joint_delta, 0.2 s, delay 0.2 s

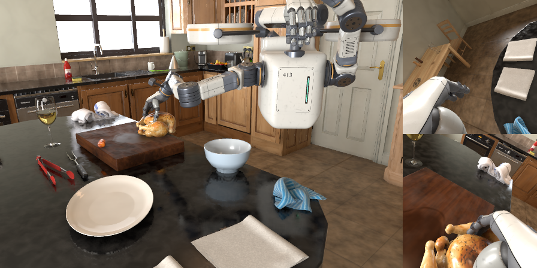R joints 73 49 102 113 -49 -70 -30, -49 -617 122, 18 -17 -97, -67 -74 1, 70, tips 22 5 124, 21 86 125, 4 93 125, -16 134 108, -36 121 88. L joints 141 -6 -90 50 102 -98 57, 433 -81 477, 0 0 -100, -100 0 0, 96, tips 15 12 123, 21 -106 124, 4 -106 125, -13 -107 122, -28 -104 102. Torso joints 647. Camera 1382 -249 511, -95 -9 -31, -9 100 -2

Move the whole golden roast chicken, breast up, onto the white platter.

R500505505505501489485484t495508499i499488500m500490500r500500500l500499500 L501500500499500500500500
